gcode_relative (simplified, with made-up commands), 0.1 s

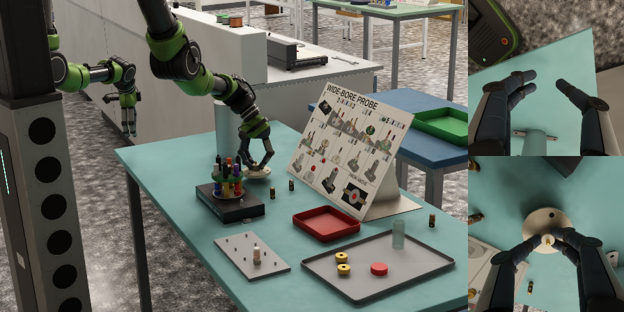R 538 -65 812, 0 0 -100, -44 90 0, 12, tips 0 -14 145, 12 15 146, -12 14 147. L 373 392 855, 0 -1 -100, 64 77 0, 30, tips 0 24 145, 12 -23 146, -12 -22 146. Base. Camera -608 -1484 1511, 56 75 -34, 79 -61 -5

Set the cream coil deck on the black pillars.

T1 G91 G1 X-4.2 Y-2.0 Z14.8 A0.0 B0.0 C1.8 S0.0
T2 G91 G1 X0.0 Y0.0 Z0.0 A0.0 B0.0 C0.0 S29.9
